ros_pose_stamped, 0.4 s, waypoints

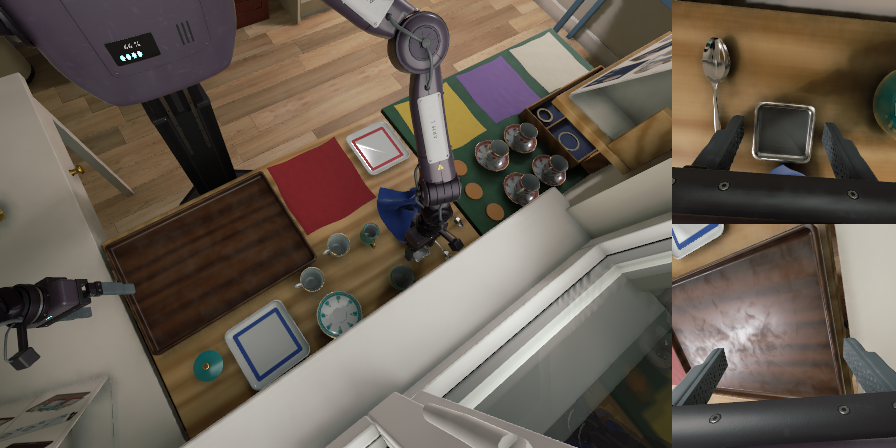R 338 -326 163, 7 42 -90, -15 -89 -43, 110. L 591 391 15, 26 1 -97, 1 -100 0, 74. Base. Camera 621 -41 886, -24 28 -93, 54 83 12
right_pose: {position: {x: 0.3379, y: -0.3261, z: 0.1634}, orientation: {x: -0.972, y: 0.083, z: -0.020, w: 0.217}}
right_gripper: {position: 0.1100}
left_pose: {position: {x: 0.5915, y: 0.3912, z: 0.0151}, orientation: {x: -0.991, y: -0.004, z: -0.132, w: 0.003}}
left_gripper: {position: 0.0736}
base: {forward: 0.0000, left: 0.0000, turn_left: 0.000}

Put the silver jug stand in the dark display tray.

right_pose: {position: {x: 0.3382, y: -0.3261, z: 0.1633}, orientation: {x: -0.972, y: 0.083, z: -0.020, w: 0.217}}
left_pose: {position: {x: 0.5913, y: 0.3914, z: 0.0150}, orientation: {x: -0.991, y: -0.004, z: -0.132, w: 0.003}}
left_gripper: {position: 0.0396}
base: {forward: -0.0001, left: 0.0000, turn_left: 0.000}
